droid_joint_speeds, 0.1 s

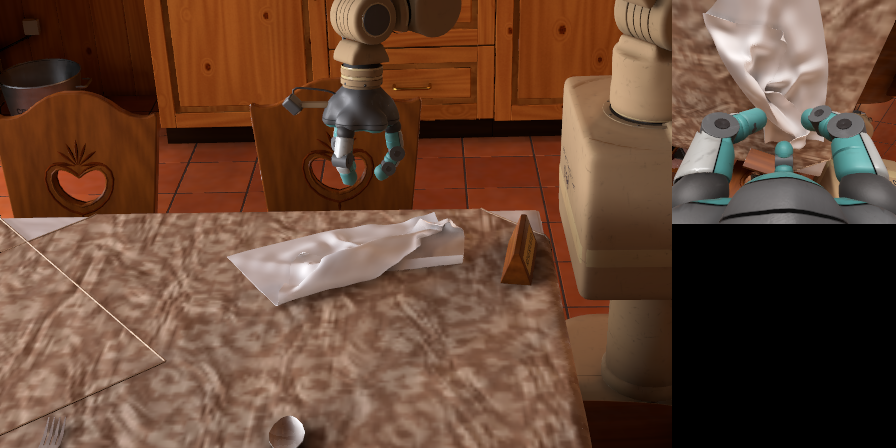R joints -35 35 124 6 82 150, 523 374 905, 5 17 -98, -42 -89 -18, 42, tips 0 -32 120, 27 16 119, -27 16 120. Torso joints 12. Camera 424 1849 1603, 8 -88 -47, -100 -7 -5

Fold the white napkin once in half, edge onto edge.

[-0.01, 0.13, -0.06, -0.06, 0.03, -1.88, 0.69, 0.000, 0.000, 0.000, 0.000, 0.000, 0.000, 0.000, 0.000, 0.000, 0.000]
